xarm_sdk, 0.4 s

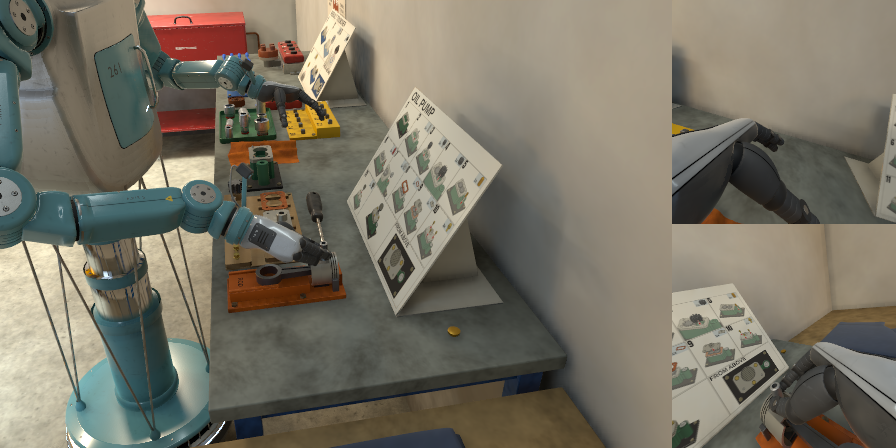R 534 -297 78, 66 50 -56, 60 -80 0, 1, tips 15 36 123, 16 59 125, 7 45 63. L 460 245 132, 52 -63 -57, -77 -64 0, 96, tips 15 12 123, 21 -106 124, 4 -106 125. Base. Camera 590 -1082 588, -3 86 -50, 100 3 -1
right.set_servo_cartesian([534.4, -296.8, 78.0, 179.9, -55.8, 37.1])
right.set_gripper_position(11)
right.move_thumb(15.3, 35.8, 123.4)
right.move_index(15.6, 59.3, 125.3)
right.move_middle(6.9, 44.8, 63.1)
left.set_servo_cartesian([459.9, 244.8, 132.4, 179.9, -55.1, -50.1])
left.set_gripper_position(850)
left.move_thumb(15.2, 12.0, 123.1)
left.move_index(21.2, -105.6, 124.2)
left.move_middle(4.1, -106.2, 125.3)
base.move(0.0, 0.0, 0.0)

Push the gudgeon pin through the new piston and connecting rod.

right.set_servo_cartesian([534.2, -296.8, 81.6, 180.1, -55.6, 37.0])
right.set_gripper_position(0)
right.move_thumb(15.1, 44.6, 120.6)
right.move_index(16.7, 51.5, 121.8)
right.move_middle(6.8, 44.9, 63.1)
left.set_servo_cartesian([460.3, 244.7, 132.3, 179.9, -55.1, -50.2])
left.move_thumb(15.1, 11.9, 123.1)
base.move(0.0, -0.2, 0.0)
